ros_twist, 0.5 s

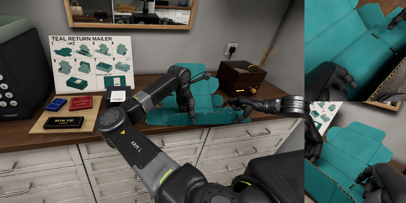R 450 -145 40, 23 44 -87, 92 20 35, 51, tips 15 2 124, 15 92 126, 6 43 74, -10 40 66, -21 39 60. L 459 34 27, -56 -16 -82, -78 44 45, 42, tips 17 -2 124, 16 -74 125, 6 -44 73, -10 -41 65, -21 -39 58. Base. Camera -15 356 485, 79 -21 -58, -22 -97 6

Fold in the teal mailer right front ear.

right_twist: {linear: {x: 0.087, y: 0.032, z: 0.018}, angular: {x: 0.07, y: 0.14, z: -0.11}}
right_gripper: {position: 0.051}
right_thumb: {thumb_x: 0.000, thumb_y: 0.003, thumb_z: 0.002}
right_index: {index_x: 0.000, index_y: 0.000, index_z: 0.000}
right_middle: {middle_x: 0.000, middle_y: 0.000, middle_z: 0.000}
right_ring: {ring_x: 0.000, ring_y: 0.000, ring_z: 0.000}
right_little: {little_x: 0.000, little_y: 0.000, little_z: 0.000}
left_twist: {linear: {x: 0.000, y: 0.000, z: 0.000}, angular: {x: 0.00, y: 0.00, z: 0.00}}
left_gripper: {position: 0.048}
left_thumb: {thumb_x: 0.000, thumb_y: 0.000, thumb_z: 0.000}
left_index: {index_x: 0.000, index_y: 0.000, index_z: 0.000}
left_middle: {middle_x: 0.000, middle_y: 0.000, middle_z: 0.000}
left_ring: {ring_x: 0.000, ring_y: 0.000, ring_z: 0.000}
left_little: {little_x: 0.000, little_y: 0.000, little_z: 0.000}
cmd_vel: {linear: {x: 0.000, y: 0.000}, angular: {z: 0.000}}
